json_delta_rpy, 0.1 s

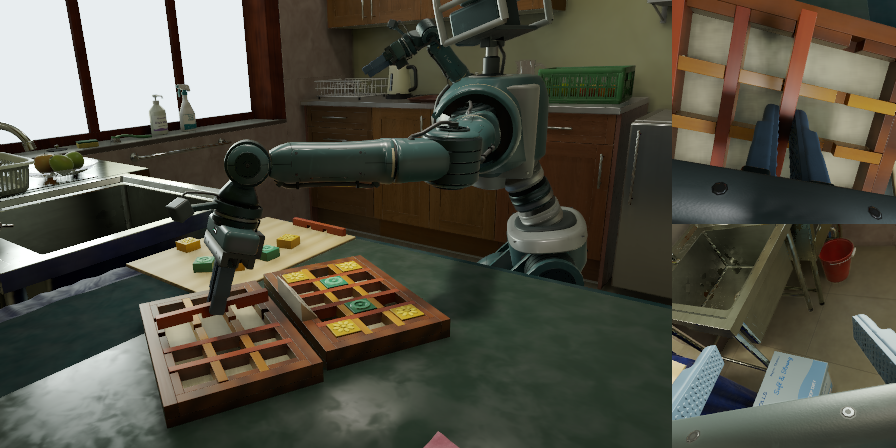R 401 -317 351, 84 16 -51, 12 -99 -11, 110. L 376 732 62, 23 21 -95, 67 -74 0, 11. Base. Camera -9 1340 391, 30 -91 -30, -95 -30 -4

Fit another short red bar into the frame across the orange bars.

{"left": {"position": {"x": -0.4, "y": -0.2, "z": -1.4}, "grip": 0.00}}
